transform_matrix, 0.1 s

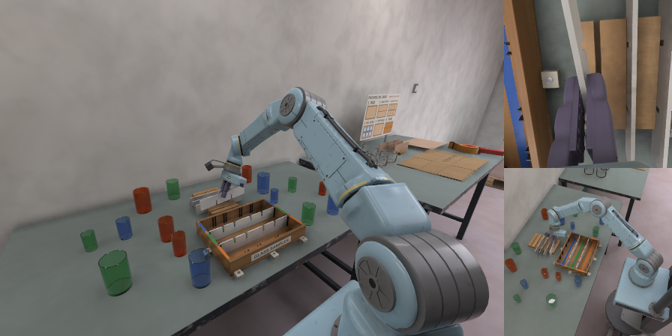R 679 -36 83, -6 46 -89, 99 14 1, 3. Base. Camera -4 315 476, 76 -54 -35, -58 -82 1
matrix: -0.125 0.990 -0.059 0.679 0.879 0.138 0.456 -0.036 0.460 0.006 -0.888 0.083; gripper: 0.003
base: 0.000 0.000 0.000

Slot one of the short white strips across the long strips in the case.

matrix: -0.269 0.954 -0.133 0.662 0.846 0.300 0.440 -0.028 0.460 0.006 -0.888 0.099; gripper: 0.000
